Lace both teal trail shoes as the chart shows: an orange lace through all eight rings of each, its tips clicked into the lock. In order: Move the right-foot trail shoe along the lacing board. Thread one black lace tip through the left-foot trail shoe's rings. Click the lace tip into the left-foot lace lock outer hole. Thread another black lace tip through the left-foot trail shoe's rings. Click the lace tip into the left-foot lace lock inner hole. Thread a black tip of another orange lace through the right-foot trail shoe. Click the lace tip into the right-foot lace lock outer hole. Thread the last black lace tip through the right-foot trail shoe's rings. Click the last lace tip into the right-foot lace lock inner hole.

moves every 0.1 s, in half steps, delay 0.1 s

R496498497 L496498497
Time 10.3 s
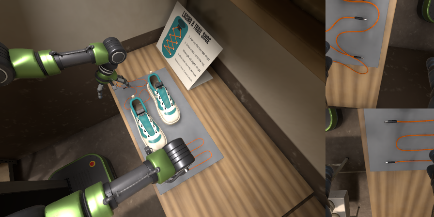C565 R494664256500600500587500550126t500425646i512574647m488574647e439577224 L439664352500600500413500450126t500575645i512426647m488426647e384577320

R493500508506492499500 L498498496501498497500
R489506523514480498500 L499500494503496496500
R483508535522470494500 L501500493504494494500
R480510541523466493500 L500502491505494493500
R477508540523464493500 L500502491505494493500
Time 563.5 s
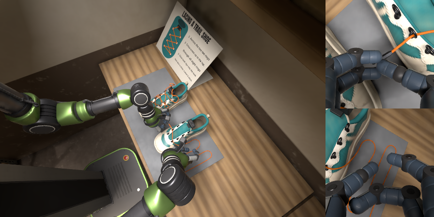C565 R527656272558576530574468441000t500489646i512518646m488479597e438622196 L505676316555581521480537409000t500505629i512494631m488496630e394622300

R529478440513546505500 L493468508547500495500
R527478440513544505500 L493464508547502497500
R526478439516544506500 L493464508547502497500
R526478439518544505500 L493464508549502496500
R527478440518544505500 L493466508548502494500
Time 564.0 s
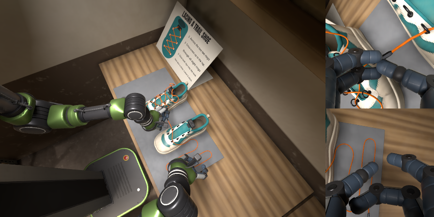C565 R533652260562576520554478419000t500489646i512518646m488479597e434621195 L504669318557569544481564425000t500505629i512494631m488496630e390622300

R527480440518544505500 L492466511546502494500
R527478440518544505500 L487466515538502491500
R527478440518544505500 L484466523526504490500
R525478441520544504500 L481466529516506488500
R525478441520544504500 L479466535509508487500
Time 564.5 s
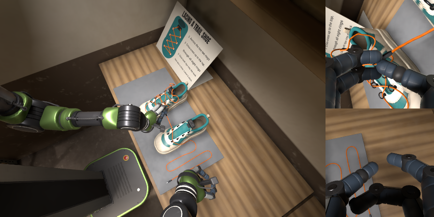C565 R540647246563577509522493403000t500489646i512518646m488479597e429621195 L502661322562550560484583447000t500505629i512494631m488496630e384622301

R527478440521542503500 L476464538507508488500
R527478440521542503500 L473462542
R527478440523542502500 L473460544502502495500
R527478440523542502500 L473456546498500496500
R528478438523542502500 L472456547497498499500
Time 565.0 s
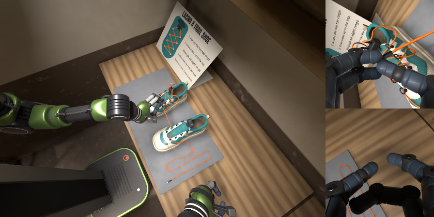C565 R545643235563578503494508401000t500489646i512518646m488479597e427621197 L497654330567545559487586450000t500505629i512494631m488496630e377620299

R528478438525540501500 L471454550496498500500t500497498i500504497m500503499
R523480447522536500500 L471454550496498500500t500496497i500505497
R514486464 L471454550496498500500t500495497m500504499
R507492481506512499500 L471454550496498500500t500494496i500506496m500504498
L471454550496498497500t500497498i500504497m500502499
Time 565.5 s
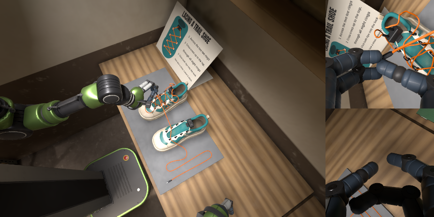C565 R551639224562579500470523407000t500489646i512518646m488479597e427621200 L492645341567547558487584447000t500505628i512494631m488497630e375620295

R499498498 L471454550496498497500t500497499i500504498
L471454550498498496500
L471454550498498496500
L469454551
L469454551498500496500
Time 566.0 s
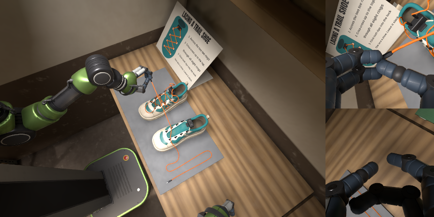C565 R551639223562578499469523408000t500489646i512518646m488479597e427621200 L485634352567547558490583445000t500505629i512494632m488497630e378620290

L471454550500500496500
L471454550500500496500
L471454550502502495500
L471454550502502495500
L471454551504502494500
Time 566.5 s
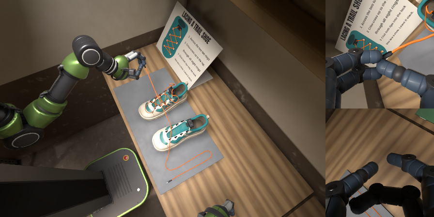C565 R551639223562578499469523408000t500489646i512518646m488479597e427621200 L479624363569544557492583445000t500505629i512494632m488497630e384621288

L471454551504504494500
L471456550506504495500
L471456550506506495500
L472456547507506497500
L473456546507506497500
